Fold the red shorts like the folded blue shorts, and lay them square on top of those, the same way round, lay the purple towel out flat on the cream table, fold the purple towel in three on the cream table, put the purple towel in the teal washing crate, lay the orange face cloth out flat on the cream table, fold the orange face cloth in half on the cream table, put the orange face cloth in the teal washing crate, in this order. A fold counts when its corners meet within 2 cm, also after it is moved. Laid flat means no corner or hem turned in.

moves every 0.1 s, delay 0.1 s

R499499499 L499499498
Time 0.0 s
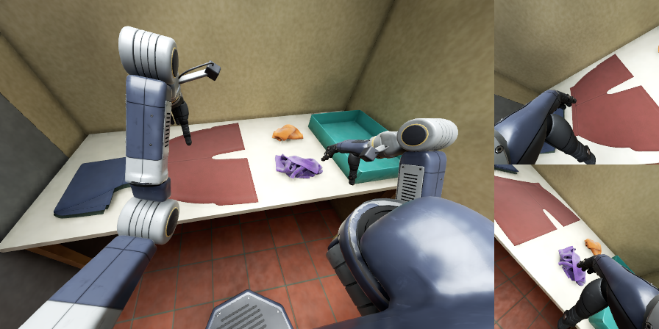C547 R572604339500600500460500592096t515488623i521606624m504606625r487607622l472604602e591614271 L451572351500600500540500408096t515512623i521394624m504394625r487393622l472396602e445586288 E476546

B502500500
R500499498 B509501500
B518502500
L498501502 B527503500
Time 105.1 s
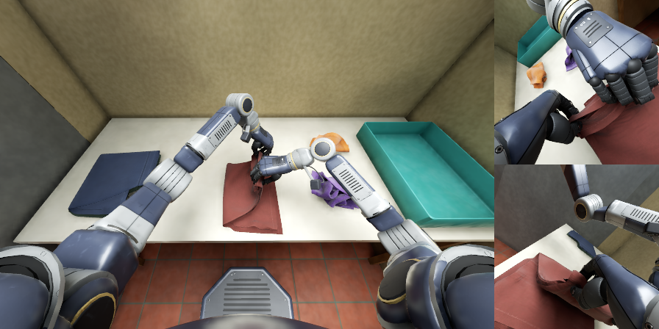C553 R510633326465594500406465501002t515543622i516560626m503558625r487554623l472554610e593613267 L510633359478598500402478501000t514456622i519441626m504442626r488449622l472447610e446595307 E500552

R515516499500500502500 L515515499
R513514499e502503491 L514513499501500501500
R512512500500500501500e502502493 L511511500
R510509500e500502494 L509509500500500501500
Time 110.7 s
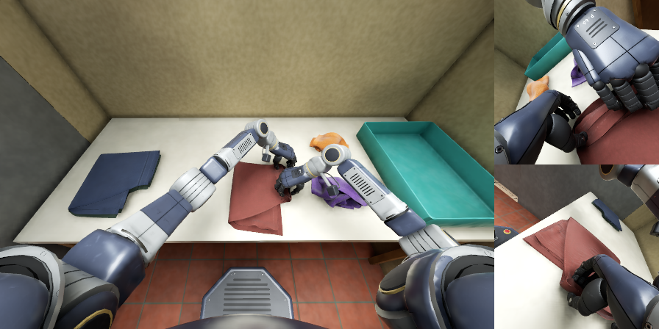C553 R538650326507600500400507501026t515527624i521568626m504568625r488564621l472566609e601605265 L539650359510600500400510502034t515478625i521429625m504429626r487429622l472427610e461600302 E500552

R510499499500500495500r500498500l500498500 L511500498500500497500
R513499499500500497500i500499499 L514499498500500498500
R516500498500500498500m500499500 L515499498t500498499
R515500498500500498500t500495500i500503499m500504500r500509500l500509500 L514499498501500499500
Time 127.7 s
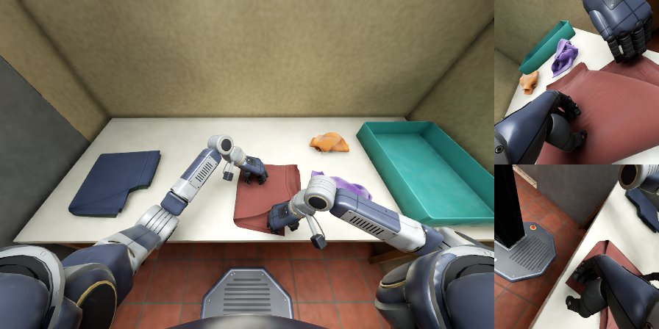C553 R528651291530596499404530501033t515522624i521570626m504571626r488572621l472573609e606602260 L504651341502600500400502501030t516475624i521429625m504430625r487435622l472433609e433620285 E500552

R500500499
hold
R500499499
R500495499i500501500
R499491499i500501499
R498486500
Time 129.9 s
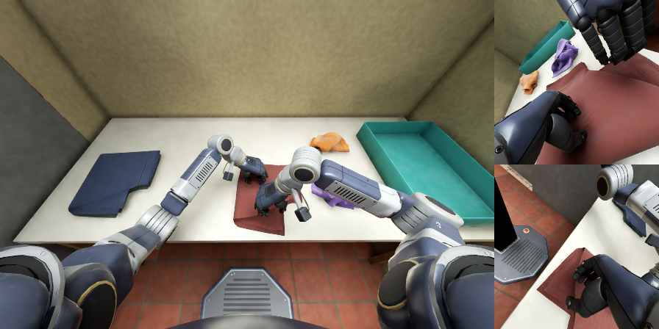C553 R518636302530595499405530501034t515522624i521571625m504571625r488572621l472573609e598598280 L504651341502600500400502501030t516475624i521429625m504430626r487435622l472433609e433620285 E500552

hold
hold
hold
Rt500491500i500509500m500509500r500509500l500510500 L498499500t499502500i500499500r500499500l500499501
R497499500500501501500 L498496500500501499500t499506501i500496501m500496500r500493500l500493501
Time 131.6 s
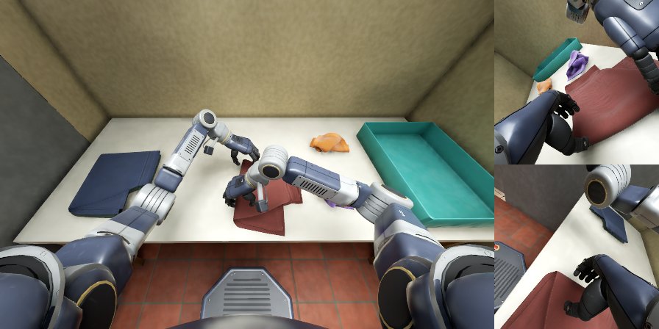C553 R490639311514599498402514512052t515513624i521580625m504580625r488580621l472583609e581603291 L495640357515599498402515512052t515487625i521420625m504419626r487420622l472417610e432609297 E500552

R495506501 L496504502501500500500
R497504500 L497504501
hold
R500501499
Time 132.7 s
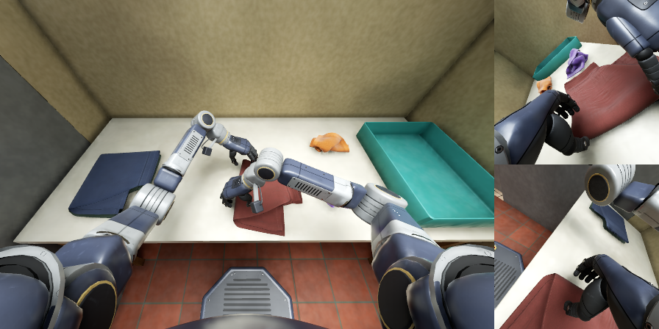C553 R489641311513599498402513512052t515513624i521580625m504580625r488580621l472583609e580604291 L494641358515599498402515512052t515487625i521420625m504419626r487420622l472417610e432609297 E500552

hold
R500501499 L500502499
R500503499 L500504499
R500506499 L500506499
R500508500 L500507499
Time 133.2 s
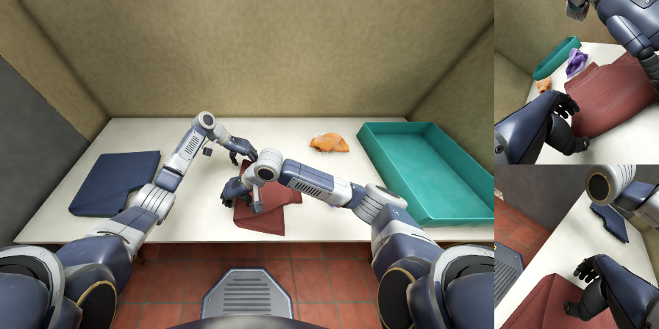C553 R489642311513599498402513512052t515513624i521580625m504580625r488580621l472583609e580604290 L494642358515599498402515512052t515487625i521420625m504419626r487420622l472417610e432610296 E500552

R500510500 L500510498
R500512499 L500512498
R500513499 L500513499
R500512499 L500512499
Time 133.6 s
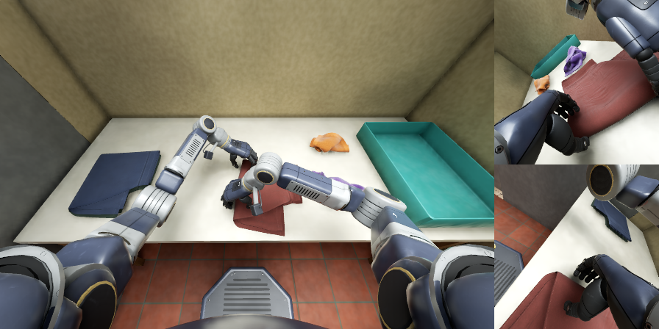C553 R489647311513599498402514512052t515513624i521580625m504580625r488580621l472583609e580607288 L494647358515599498402515512052t515487625i521420625m504419626r487420622l472417610e432611295 E500552

R500510499 L500510499
R500509499 L500508499
R500506499 L500506499
R500504499 L500504499
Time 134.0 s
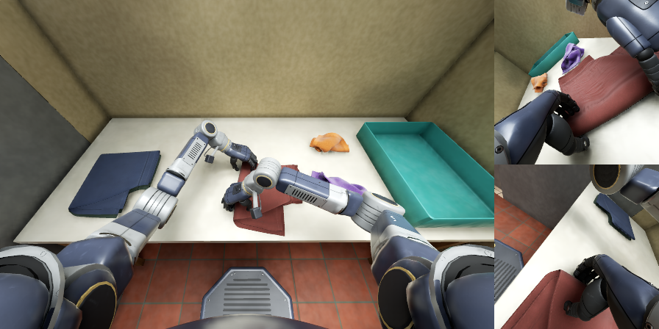C553 R489652312513599498402514512052t515514624i521580625m504580625r488580621l472583609e580608287 L494652358515599498402515512052t515487625i521420625m504419626r487420622l472417610e433611295 E500552

L500502499
hold
hold
R502501500t500506500i500496500m500495500r500495500l500494500 L502502499500500499500t500495500i500505500m500506500r500505500l501503500
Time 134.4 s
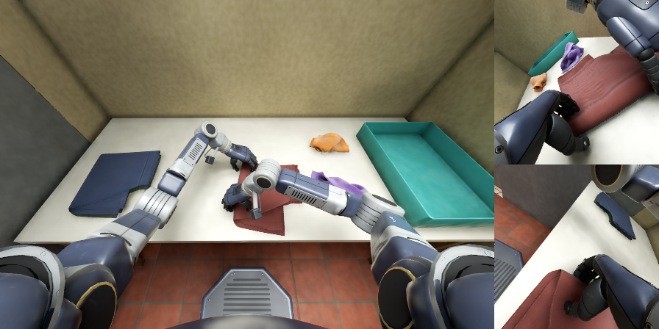C553 R489653312513599499402513512052t515514624i521580625m504580625r488580621l472583609e580609287 L494652358515599499402515512052t515487625i521420625m504420626r487420622l472417610e433611295 E500552

R503501499500500499500 L503501498
R504501499500500498500i500495500r500495500l500494500 L504501498499500498500i500505500r500506500l500503500
R504500499t500504500i500495500m500496500r500495500l500494500 L504501499t500495500i500505500m500506500r500506500l500503500
R504500499500500498500t500504500m500496500r500495500l500494500 L503501498t500495500i500505500m500506500r500506500
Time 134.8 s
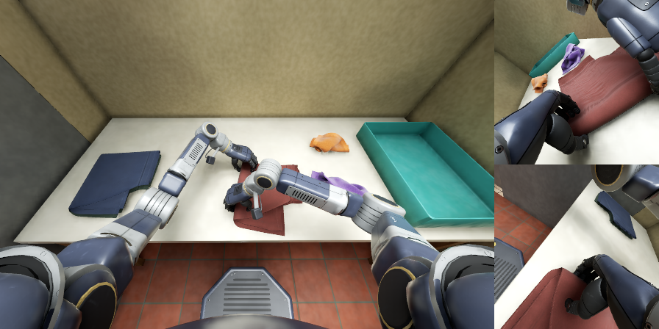C553 R490653312515599498402515512042t515519624i521575625m504575625r488575621l472575609e580608286 L495652358517599498402517512042t515483625i521426625m504426626r487426622l472421610e434611295 E500552

R504500499i500496500m500496500r500495500l500494500 L503501498500500498500i500505500m500506500r500506500l500503500
R504500499500500499500t500503500i500496500m500496500r500495500l500495500 L503501498t500495499i500505500m500506499r500506500l500503500
R504500499500500499500t500503500i500496500m500496500r500495500l500495500 L504501498t500494499i500505500m500506499r500506500
R504500499500500498500t500504500i500496500m500496500r500495500l500495500 L504501498500500499500i500505500m500506500r500506499l500503500
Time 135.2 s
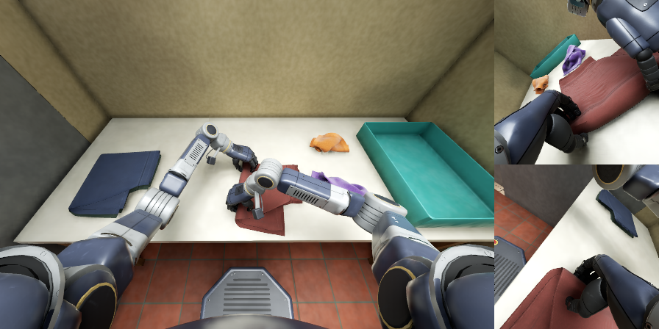C553 R492653312516599498402517512034t515522624i521571625m504571625r488569622l472568609e581608286 L497652358518598498402518512032t515479624i521432625m504432625r487434622l472424610e434612295 E500552

R504500499t500504500i500496500m500496500r500495500l500495500 L503500499500500498500t500496500i500505500m500505500r500507499l500503500
R503500498499500499500t500504500i500496500m500495500r500495500l500495500 L503500499t500496500i500505500m500505500r500506500l500504500
R503500498499500499500t500505500i500496500m500495500r500494500l500495500e502496503 L504500498500500499500t500496500i500505500m500506500r500505500l500504500
R504500499500500498500t500505500i500496500m500495500r500494500l500495500 L504500498500500499500t500496500i500505500m500505500r500505500l500504500
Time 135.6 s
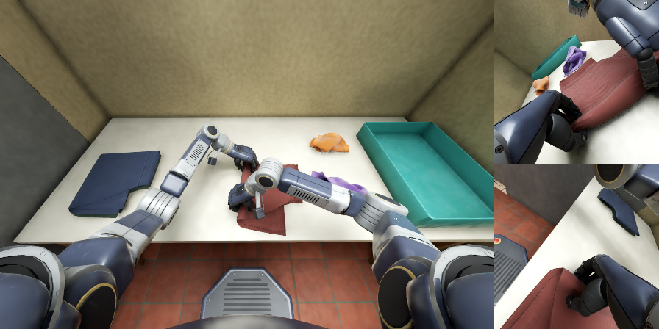C553 R493652311519598498402519512027t515524625i521567625m504566625r488565622l472562609e582607287 L498652357520598498403521512023t515475624i521438625m504438626r487441622l472429610e435612295 E500552

R504500499t500506500i500496500m500495500r500494500l500495500 L503500499500500499500t500495500i500505500m500506500r500506500l500505500
Rt500506500i500495500m500495500r500494499l500495500 L502500499t499494500i500506500m500506500r500505500l500506500
Rt500506500i500495500m500495500r500493499l500495500 Lt499493500i500506500m500506500r500506500l500506499
Rt500507500i500495500m500495500r500494499l501495500 Lt499498499i500507499m500507499r501506500l501506499
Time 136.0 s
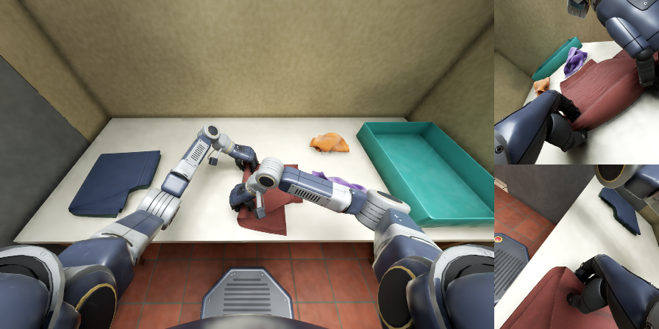C553 R494652311520598498403520512019t515528625i521563626m504561626r487558622l472556609e582606288 L499652357521598498403522512017t515475625i521442626m504443626r487447622l472435610e435612295 E500552

Rt500505500i500494500m500494500r500494500l501495500 Li500508499m500508499r501506500l501506500
Rt500503499i500493499m500494499r500494500l500495500 Li500508499m500508499
Ri500492499m500493499r500493499l500495500 Li500508499m501503499r500503499l500504500
Ri500492499m500493499r500492499 Lt500488498m501505498l500508500
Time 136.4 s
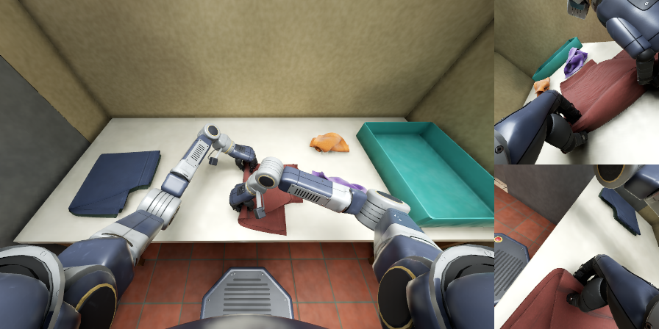C553 R494652311520598498403520512016t514527626i521558626m504556626r487553623l472551610e582606288 L499652357522598498403522512015t515478625i521447626m503448627r488452622l473441609e435612295 E500552

Rm500493499 Lt502472493i499513495m501508496l500510500
Ri500493499m500493499r501495499 Lt504459485i498519491m501512494
Ri500493499m500493499 Lt504456481i497522489m501514493
Ri499493499 Lt503458481i497521489m501513493
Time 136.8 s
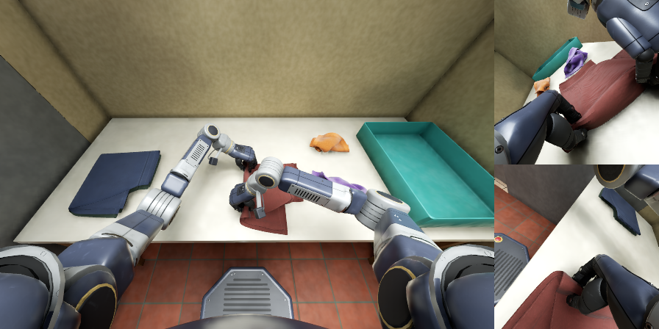C553 R494652311520598498403520512013t514525625i522553626m503552627r487549623l472549609e582606288 L499652357522598498403522512005t517470624i521450626m505451626r487452622l472451609e435612295 E500552

Rt501509499i499497499m501497498
Rt503524494i498490496m501493496 Li497523488m500514493
Rt505538486i498483492m501489494 Lt503460481i497524488
Rt506546479i498478489m501486493
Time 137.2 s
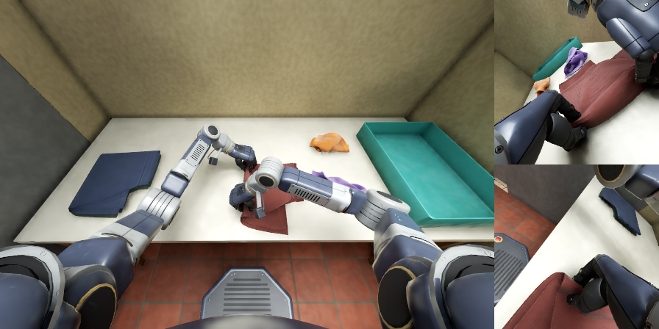C553 R494652311520598498403520512007t514529625i521551626m503550626r487549623l472549609e582606288 L499652357522598498403522512004t517469624i521450626m504451626r487452622l472451609e435612295 E500552

Ri498478489
Lt503459480
Rt506543479i497478489m500485492
hold
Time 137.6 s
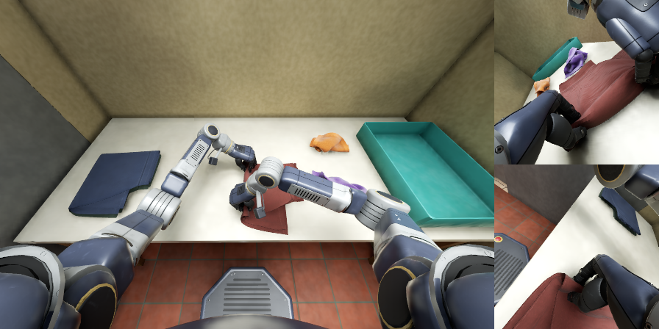C553 R494652311520598498403520512005t514530625i521550625m506550627r487549623l472549609e582606288 L499652357521598498403522512004t517469624i521450625m503451626r487452622l472451609e435612295 E500552

hold
Rt506544479i497477489
R501500499
R501498499 L500500499
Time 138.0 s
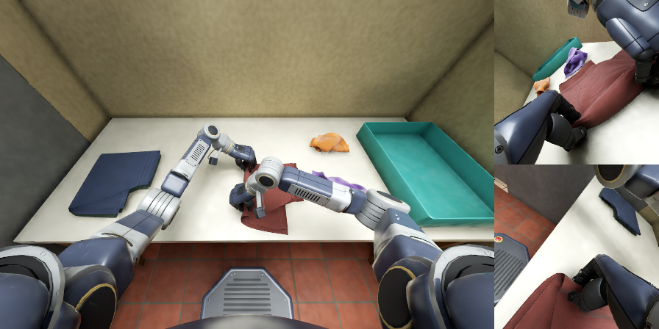C553 R494652311520598498403520511005t514530625i521549625m503550627r487549623l472549609e582606288 L499652357521598498403522512004t517469624i521450625m503451626r487452622l472451609e435612295 E500552

R500496500500500501500t507545478i497477488 L500497499500500501500
R499494500500500503500 L500494499500500503500
R499490499500500503500 L499491499500500504500
R499487498501500503500 L499488499500500504500
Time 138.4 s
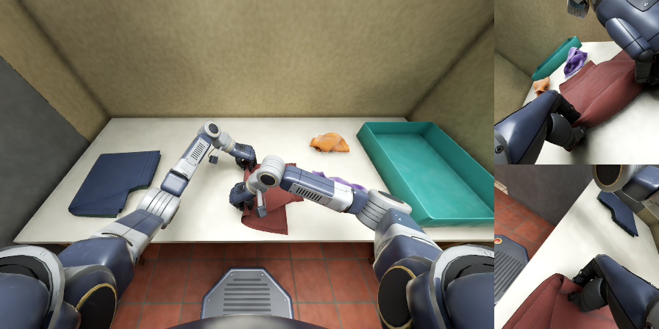C553 R493649311517598498402517511005t514530625i521549625m503550627r487549623l472549609e582606287 L499649357518598498402518512003t517469624i521450625m503451626r487452622l472451609e435611295 E500552

R498485499501500504500 L498484499501499504500
R498484499500501505500 L498482499501499505500
R498482499500501505500 L498481500501500505500
R498481499501500504500 L499481500500500505500
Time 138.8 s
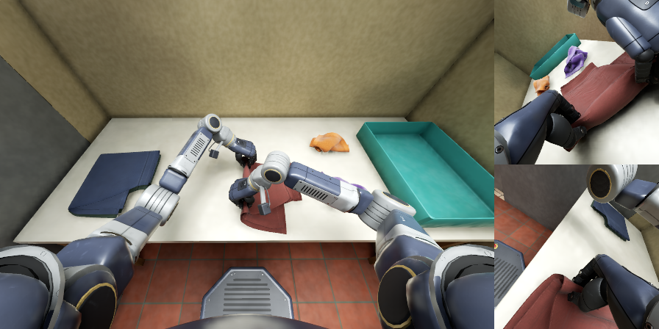C553 R493642311511599498401511512005t514530625i521549625m503550627r487549623l472549609e584605286 L498642357511599499401511512003t517469624i521450625m503451626r487452622l472451609e434609297 E500552

R498482500501500503500 L499481499500500505500
R498482499500500503500 L499481499501500504500e497489508
R498482499500500503500 L499481499501500503500
R499482499500500503500 L498481499500500503500
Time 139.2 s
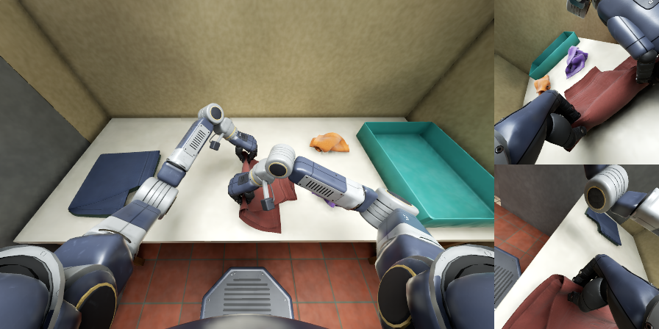C553 R492634311506600499401506512005t514530625i521549625m503550627r487549623l472549609e585604287 L497634357505600500401505512003t517469624i521450625m503451626r487452622l472451609e433605300 E500552

R499482499500500503500 L499482499500500504500
R499484499501500502500e502493505 L499484499500500504500
R499487499501500502500 L499486500500500503500
R499489500500500502500 L500489500500500502500
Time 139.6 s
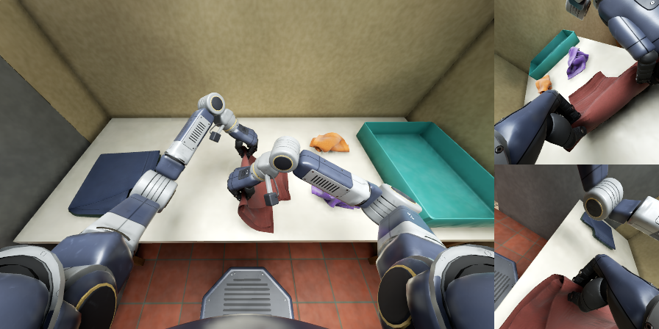C553 R491627311502600500401502512004t514530625i521549625m503550627r487549623l472549609e585601289 L496627357499600500401499512003t517469624i521450625m503451626r487452622l472451609e434601303 E500552

R499491500 L500491499501500502500
R499493499500500501500 L499493499
R500495498 L499495499
R500498499
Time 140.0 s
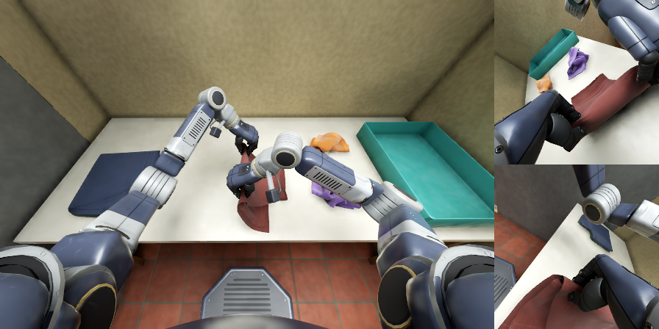C553 R491624311500600500401500512004t514530625i521549625m503550627r487549623l472549609e585601289 L496624358497600500401497512003t517469624i521450625m503451626r487452622l472451609e434599304 E500552

hold
hold
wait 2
R500497499 L500497499
R500494499 L500494499500500501500
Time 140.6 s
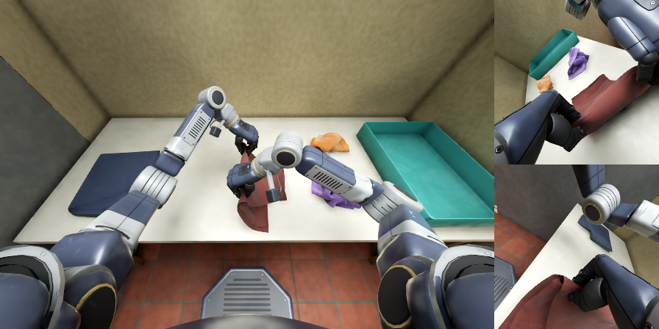C553 R491624312500600500401500512004t514530625i521549625m503550627r487549623l472549609e585600289 L496624358497600500401497512003t517469624i521450625m503451626r487452622l472451609e434599304 E500552

R500492499 L500492499
R501490499500499500500 L500490499500499501500
R501487499500498500500 L499487499500498501500
R500485499 L499485500500498501500
